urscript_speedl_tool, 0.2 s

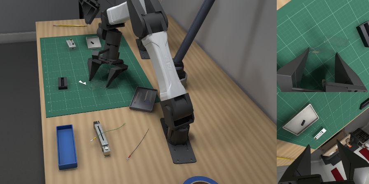R -189 543 1278, -51 79 -35, 0 -41 -91, 75. L -114 645 958, -17 93 -31, -88 0 48, 75. Camera 660, 3 58 81, 100 -6 0

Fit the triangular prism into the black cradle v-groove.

speedl(in_tool([0.000, 0.000, 0.000, 0.00, 0.00, 0.00]), a=5) # right
rq_move(0) # right
speedl(in_tool([-0.002, 0.003, 0.001, -0.02, -0.01, -0.01]), a=5) # left
rq_move(0) # left
